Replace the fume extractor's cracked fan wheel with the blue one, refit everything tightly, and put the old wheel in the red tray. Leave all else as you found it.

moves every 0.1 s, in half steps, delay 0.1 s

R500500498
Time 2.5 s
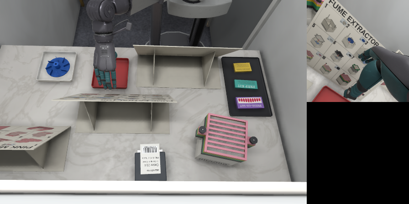C567 R467673353500600500503500400093t515490622i521603619m504605623r487605619l472601598e478630400

hold
Ri501500500r500493502l500498501
Ri502500500m501500500r500464501l501481507
Rm502500500r501441485l504457503
Ri502500500m502500500r503437465l509439482
Rr505459461l509450468
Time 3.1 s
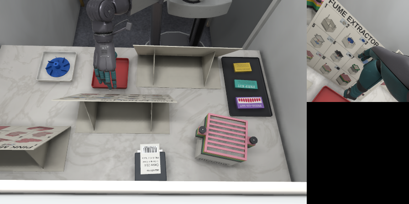C567 R467673353500600500503500400093t515490622i523603619m505605623r487573621l472583605e478630400

Rr503483470
Rr501497490l503491483
Rr500499497l502498494
R500496498r500499497
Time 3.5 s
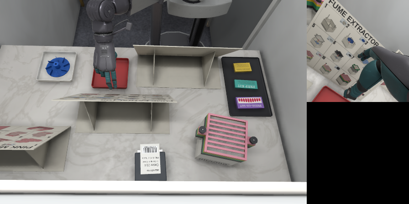C567 R467673353500600500503500400093t515490622i524603619m506605623r491532581l481533574e478630400

R500486498r500499496l501500498e502484500
R502472498e500472500
R502460500e500460500
R500452500e500452500
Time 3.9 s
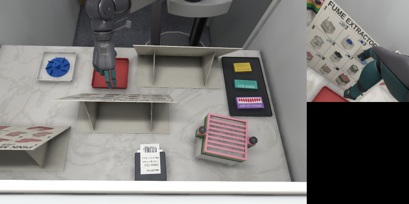C567 R467670353500600500503500400093t515490622i524603619m506605623r491532579l482533571e478627400

R500446498e500446500
R500448498e500450498
R500462498e500460500
R500462498e500460500
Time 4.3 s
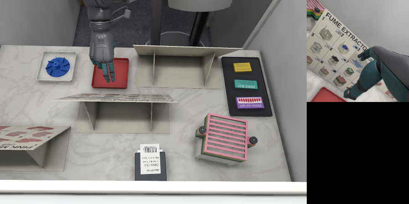C567 R467659353500600500503500400093t515490622i524603619m506605623r491532579l482532570e478616400

R500456498e500456500
R502462498e500462500
R502462498e500462500
R500458498e500456500
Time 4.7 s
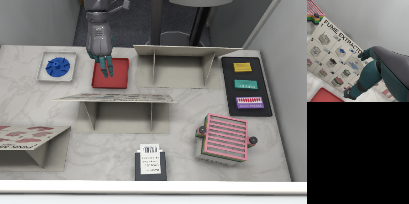C567 R467650353500600500503500400093t515490622i524603619m506605623r491532579l482532570e478607400

R500456498e498454502
R500462498e500460500
R500470498e500468500
R500482498
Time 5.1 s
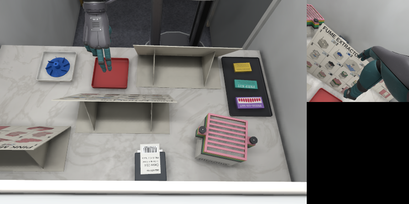C567 R467641353500600500503500400093t515490622i524603619m506605623r491532579l482532570e478598400

hold
hold
B501497500
B503485500
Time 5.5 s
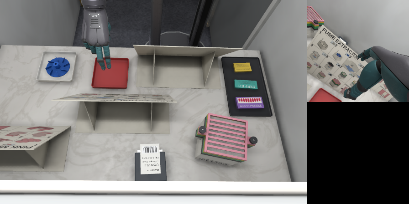C567 R467639353500600500503500400093t515490622i524603619m506605623r491532579l482532570e478596400

R498500498 B505470500
B507458500
B508454500
B508457501
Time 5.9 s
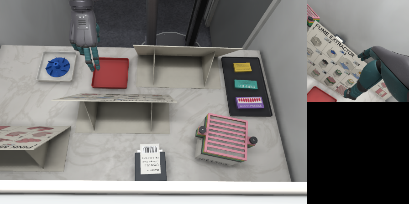C567 R456639351500600500503500400093t515490622i524603619m506605623r491532579l482532570e466596398

B506467501
B503482500
hold
hold
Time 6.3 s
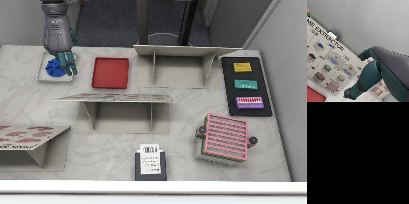C567 R441639348501600500503500400093t515490622i524603619m506605623r491532579l482532570e453595395

hold
hold
hold
hold
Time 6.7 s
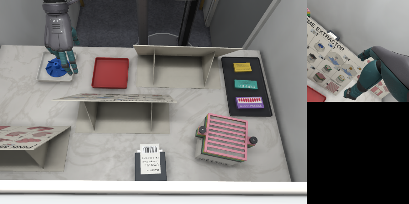C567 R442639348500600500503500400093t515490622i524603619m506605623r491532579l482532570e452595395

hold
R516478493t500503500i500498501m500498500
R536460485t500506500i500495502m500494500
R563474476t500509500i500492502m500491500
